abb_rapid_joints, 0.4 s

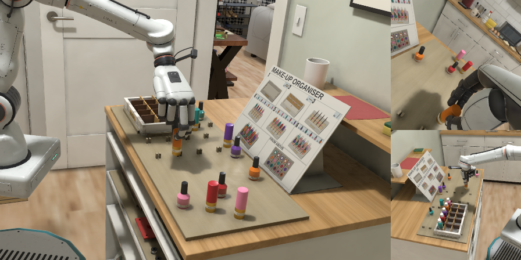R joints -13 7 105 -61 74 70, 610 6 121, 0 0 -100, 49 -87 0, 19, tips 21 46 176, 34 85 178, 9 88 178, -14 57 86, -30 58 77. Torso joints 361. Camera 702 -1221 668, -3 92 -40, 99 7 8
MoveAbsJ [-13.4,7.0,104.7,-61.1,74.4,70.3], vmax, fine, tool0;
g_MoveTo 19.4;
Set_thumb [21.5,46.0,176.4];
Set_index [33.5,85.3,178.2];
Set_middle [8.9,88.0,178.1];
Set_ring [-13.7,57.3,85.6];
Set_little [-29.9,57.5,76.9];
Set_torso [360.8];

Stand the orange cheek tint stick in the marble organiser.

MoveAbsJ [-23.0,5.0,100.6,-64.4,88.0,69.1], vmax, fine, tool0;
g_MoveTo 4.0;
Set_thumb [22.6,58.1,173.4];
Set_index [32.5,80.3,176.2];
Set_middle [8.9,81.9,175.0];
Set_ring [-14.7,58.7,80.3];
Set_little [-30.3,58.9,72.8];
